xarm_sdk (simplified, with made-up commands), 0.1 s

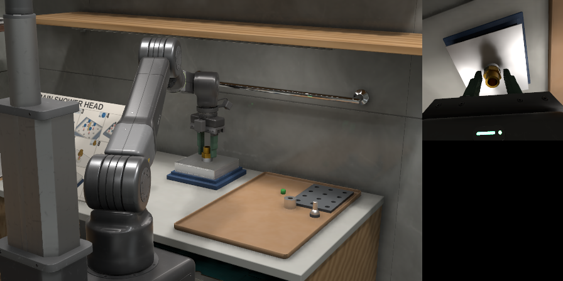R 746 226 84, 0 -1 -100, -18 -98 0, 43. Base. Camera -892 -849 677, 81 52 -27, 55 -84 1
arm.set_servo_cartesian([746.4, 226.3, 84.3, 179.7, -0.2, -10.3])
arm.set_gripper_position(332)
base.move(0.0, 0.0, 0.0)

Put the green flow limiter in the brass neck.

arm.set_servo_cartesian([746.6, 226.2, 103.2, 179.7, -0.1, -8.4])
